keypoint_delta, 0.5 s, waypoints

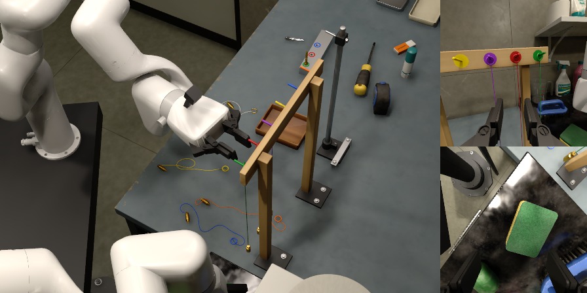R -99 1122 427, 4 100 5, 99 -4 14, 89. L -34 968 696, 71 -15 -69, -69 7 -72, 31. Camera 2092, -5 81 58, 100 6 0

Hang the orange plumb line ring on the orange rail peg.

R500500500500500500500500500 L603639547417606476439607444
